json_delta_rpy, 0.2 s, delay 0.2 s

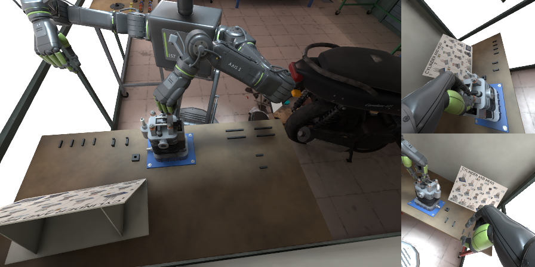R 405 -269 1093, -9 23 -97, 94 35 0, 11, tips 15 28 124, 15 66 126, 7 43 74, -10 40 66, -21 39 59. L 449 65 1028, 0 1 -100, -76 64 1, 1, tips 13 -36 124, 16 -59 126, 7 -45 69, -10 -41 63, -21 -40 57. Base. Camera 822 246 1498, -54 -10 -83, -24 97 3

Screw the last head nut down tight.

{"left": {"grip": 0.00, "thumb": {"thumb_x": -0.8, "thumb_y": -1.0, "thumb_z": 0.8}}}
